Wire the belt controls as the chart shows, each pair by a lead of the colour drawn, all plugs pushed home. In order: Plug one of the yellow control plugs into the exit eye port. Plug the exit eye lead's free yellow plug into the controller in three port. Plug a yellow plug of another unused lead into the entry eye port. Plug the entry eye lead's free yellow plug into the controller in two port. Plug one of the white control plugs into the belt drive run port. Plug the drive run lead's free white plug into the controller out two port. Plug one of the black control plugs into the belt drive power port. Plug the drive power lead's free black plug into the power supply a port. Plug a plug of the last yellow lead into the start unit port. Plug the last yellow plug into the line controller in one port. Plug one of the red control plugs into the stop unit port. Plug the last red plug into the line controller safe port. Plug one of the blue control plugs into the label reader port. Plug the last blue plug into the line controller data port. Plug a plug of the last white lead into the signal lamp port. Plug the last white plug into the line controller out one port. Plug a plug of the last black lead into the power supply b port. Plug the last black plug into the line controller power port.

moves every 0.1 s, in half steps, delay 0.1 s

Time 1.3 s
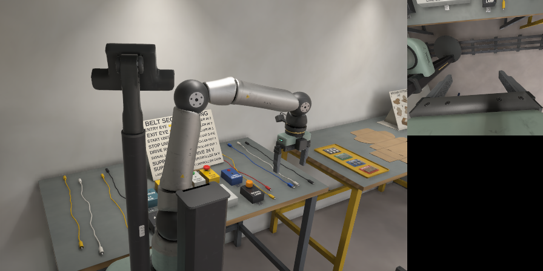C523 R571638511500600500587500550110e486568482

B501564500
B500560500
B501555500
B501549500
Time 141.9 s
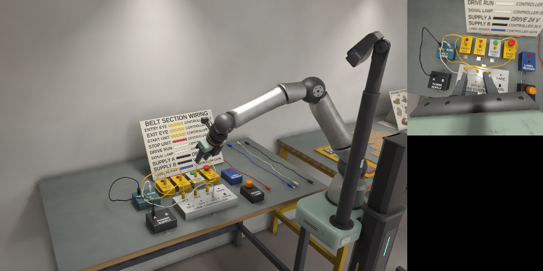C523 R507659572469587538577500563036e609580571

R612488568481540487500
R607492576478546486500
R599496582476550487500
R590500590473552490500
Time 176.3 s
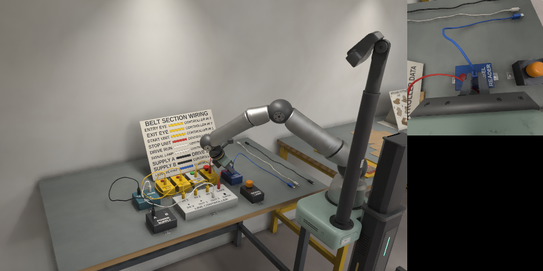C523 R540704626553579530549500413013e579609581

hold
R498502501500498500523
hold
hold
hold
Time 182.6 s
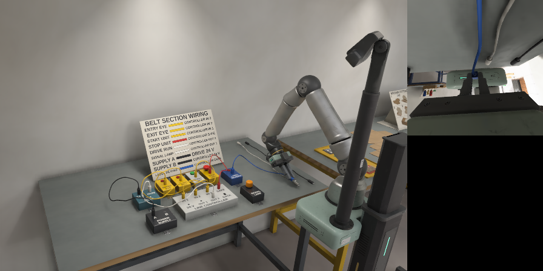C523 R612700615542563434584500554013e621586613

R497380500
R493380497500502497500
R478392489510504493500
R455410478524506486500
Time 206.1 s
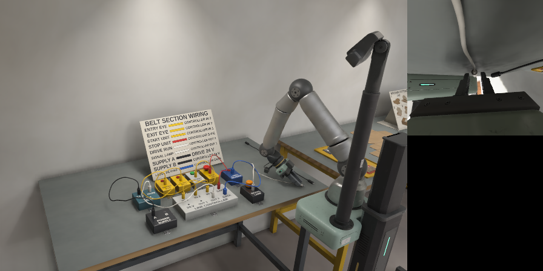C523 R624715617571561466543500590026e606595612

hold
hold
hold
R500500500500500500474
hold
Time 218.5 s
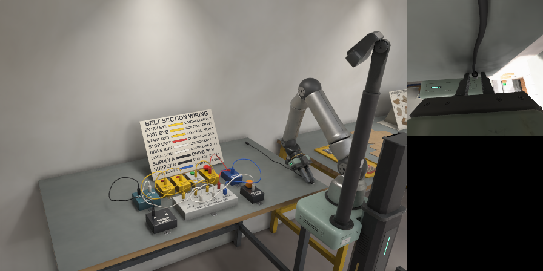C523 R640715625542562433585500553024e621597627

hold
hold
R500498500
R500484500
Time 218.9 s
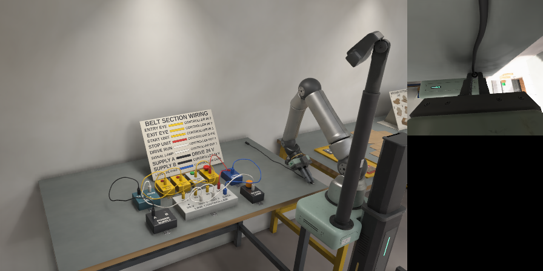C523 R640715625542562433585500553013e621597627

R500464500
R500436503
R498410504503500500500
R496398505509502506500
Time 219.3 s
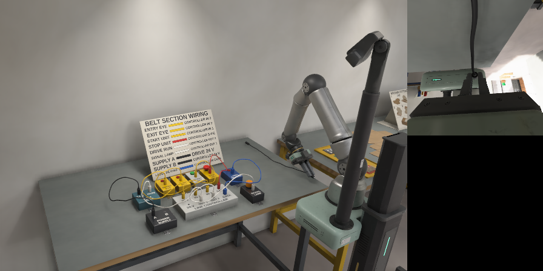C523 R640702626541563434585500553013e626587619

R496396508517502510500
R495394511521500512500
R492394513523500516500
R489396515526502516500
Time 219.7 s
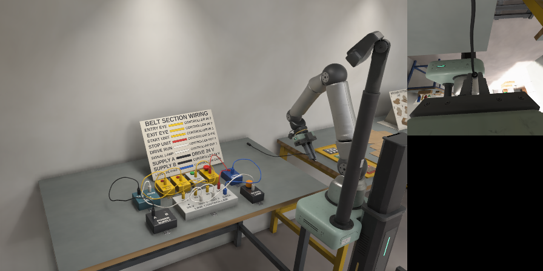C523 R639681628535574443585500553013e636575603

R487396516529502516500
R487396519531500520500
R483396521534500520500
R482396523534502520500
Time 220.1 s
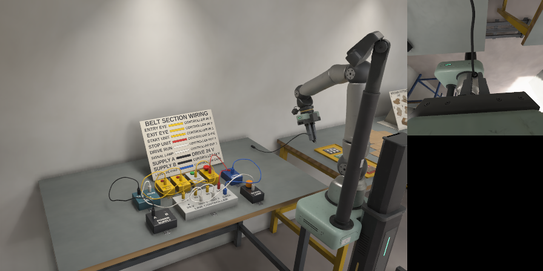C523 R635655632521591466585500552013e655566576

R483396524535502522500
R481396525536500524500
R480394527538500522500
R476394529537502521500
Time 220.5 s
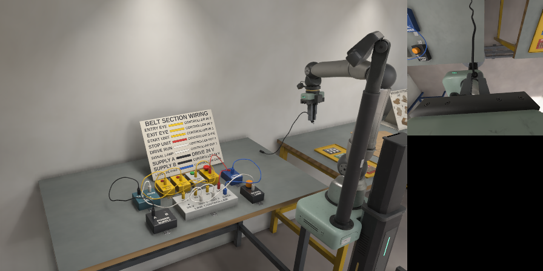C523 R631631638505600493586500552013e666566560

R475394530535502522500
R472396530535500522500
R470396531537500521500
R466396536534502520500
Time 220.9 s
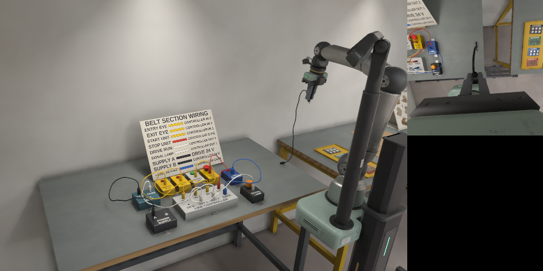C523 R625608645488597520586500551013e671568553

R460398540533502519500
R453402545531500517500
R448408548530500518500
R443418557526500516500
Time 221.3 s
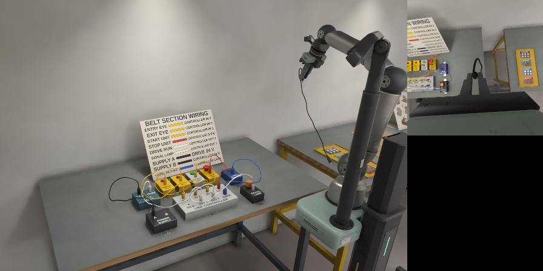C523 R615585654476587542587500550013e669567555

R439428563522500514500
R439444560517500510500
R446460555512500506500
R458474544
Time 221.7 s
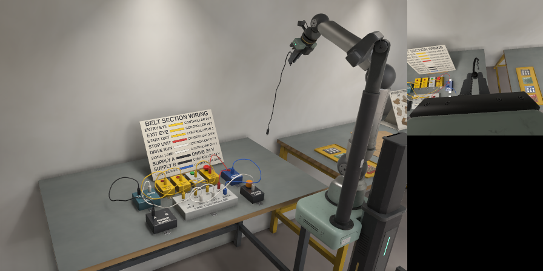C523 R602572667469579553587500550013e660566566

R470486531
R484492516
R493498507
hold
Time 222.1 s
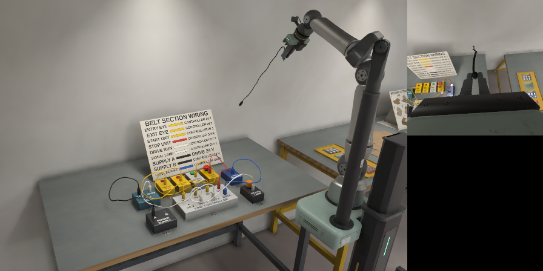C523 R598570672469579553587500550013e656566571

hold
R500500500
hold
hold
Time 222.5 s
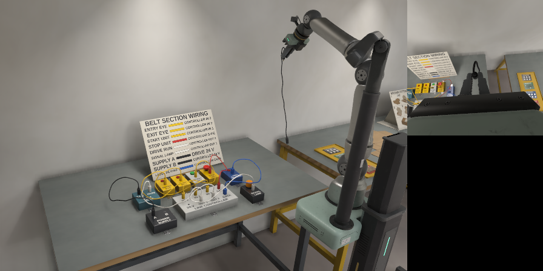C523 R598570672469579553587500550013e656566572

hold
hold
hold
B500503500
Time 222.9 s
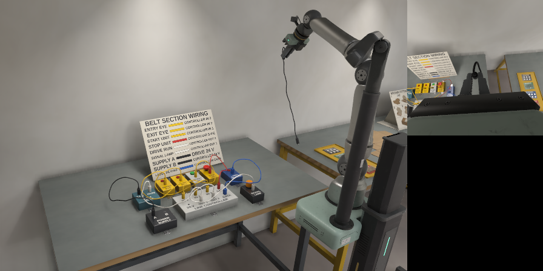C523 R598570672469579553587500550013e656566572

B500509500
B500514500
B500519500
B500524500
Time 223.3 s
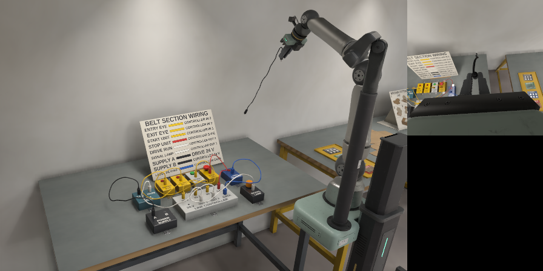C523 R593570669469579553587500550013e651566569

B501530500
B501535500
B500539500
B500543499
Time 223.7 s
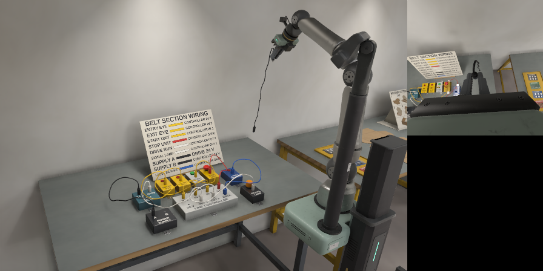C523 R580570662469579553587500550013e638566561

B500547499
B501551500
B501555500
B500559500
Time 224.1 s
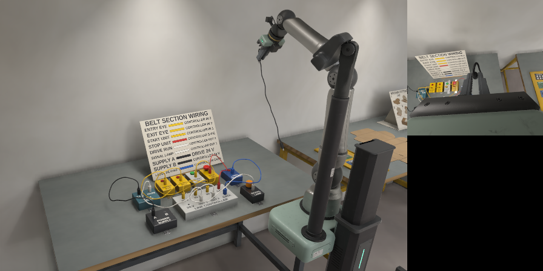C523 R560570651469579553587500550013e618566550

B500562500
B501564499
B501566499
B500568500
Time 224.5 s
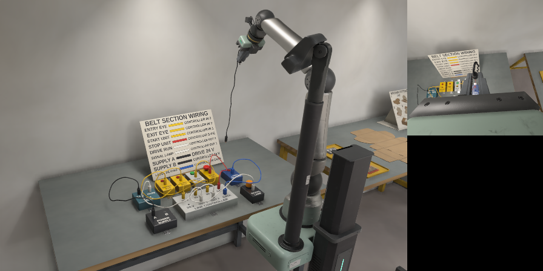C523 R535570637469579553587500550013e593566536

B500570500
B500571500
B501572499
B501572499
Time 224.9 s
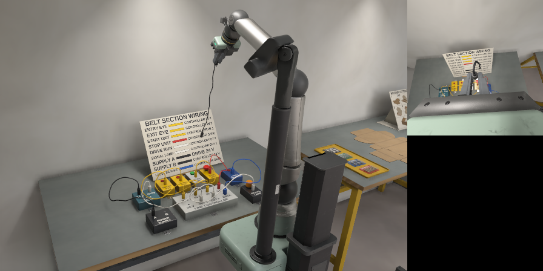C523 R508570621469579553587500550013e566566521

B500572500
B500572500
B500571500
B501570499
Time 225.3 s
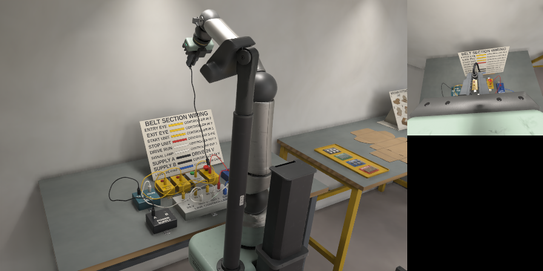C523 R480570605469579553587500550013e538566505

B501568499
B500566500
B500563500
B500561500
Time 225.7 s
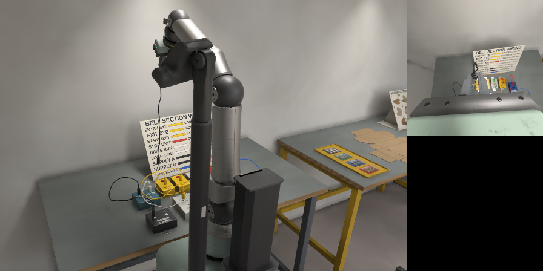C523 R454570591470579553587500550013e512566490

B500558500
B500554500
B500550499
B500546499
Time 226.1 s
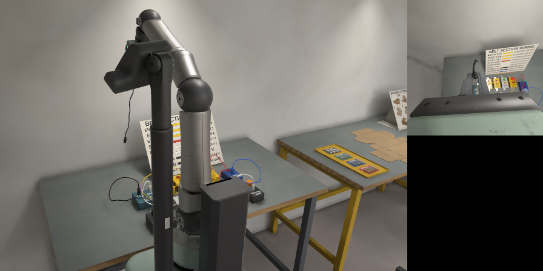C523 R433570579470579553587500549013e491566478

B500542500
B500538500
B500533500
B500528500
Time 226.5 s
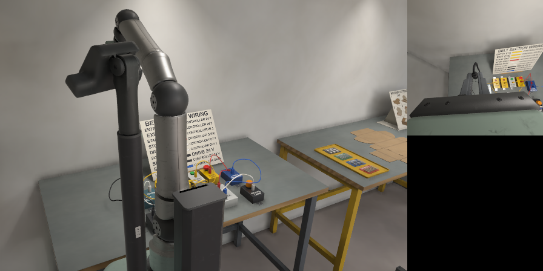C523 R418570570470579553587500549013e476566470

B500522500
B500517500
B500512500
B500507500
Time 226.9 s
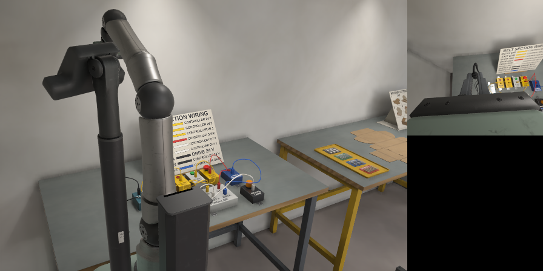C523 R411570566470579553587500549013e469566466

hold
hold
hold
hold
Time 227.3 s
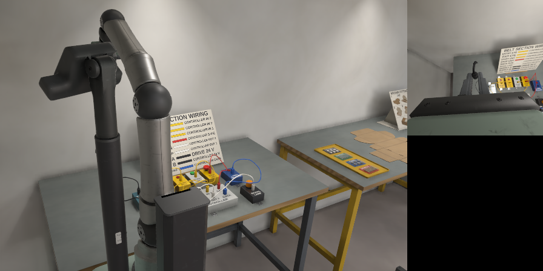C523 R410570566470579553587500549013e468566465

hold
hold
hold
hold
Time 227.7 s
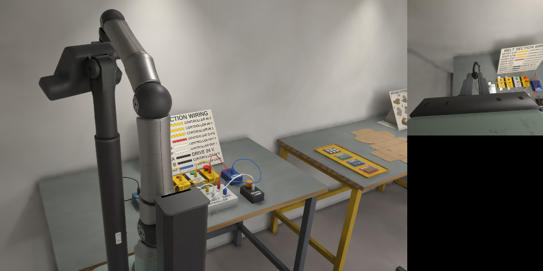C523 R410570566470579553587500549013e468566465

E489500
E465500
E432500
E400500
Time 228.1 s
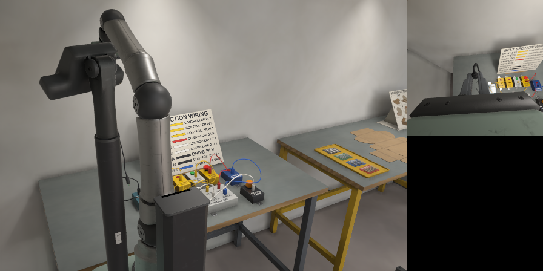C523 R410570566470579553587500549013e468566465

E376500
E366500
E370500
E388500
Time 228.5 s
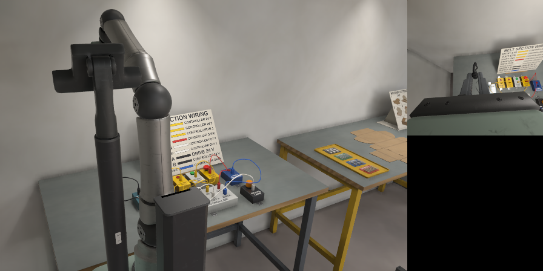C523 R410570566470579553587500549013e468566465

E417500
hold
hold
hold
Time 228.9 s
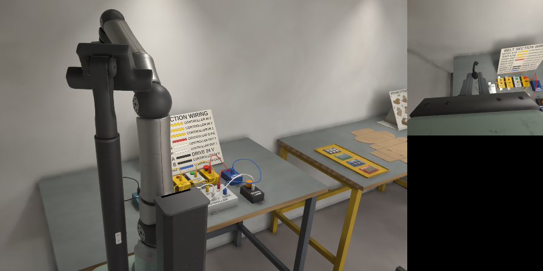C523 R410570566470579553587500549013e468566465

hold
hold
hold
hold
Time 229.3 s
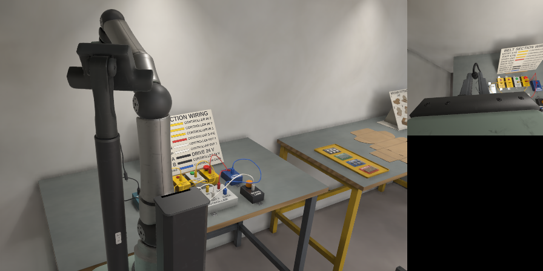C523 R410570566470579553587500549013e468566465

hold
hold
hold
hold
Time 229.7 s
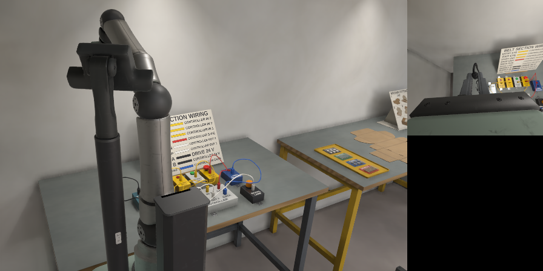C523 R410570566470579553587500549013e468566465

hold
hold
hold
hold
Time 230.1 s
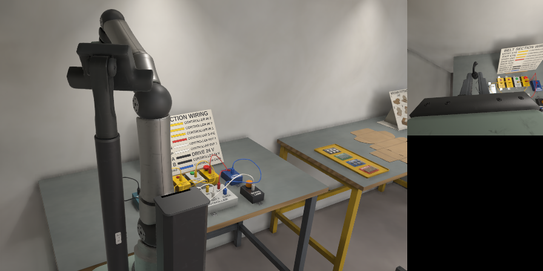C523 R410570566470579553587500549013e468566465

R486502498502498500500
R466506497504496502500
R438514496506494504500
R416520494510490508500
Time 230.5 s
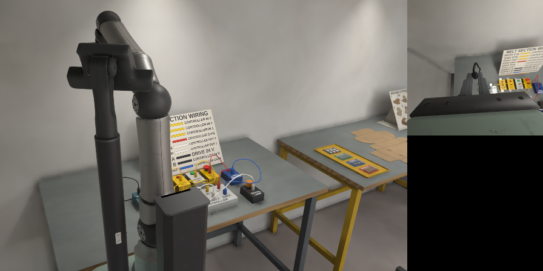C523 R403572566467577555586500552013e467566466

R404530492512484510500
R406540492514482510500
R414556492514484510500
R430570494512486510500
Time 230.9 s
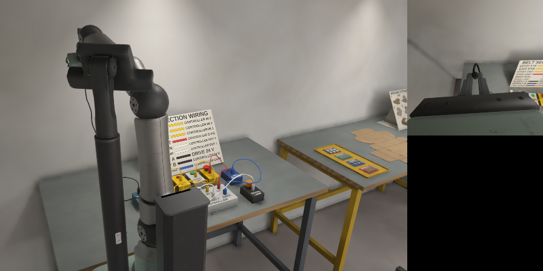C523 R382581564455569557579500562013e466566465

R456582493510490508500
R484594496506494504500
R508596494500496502500
R526592493498494500500
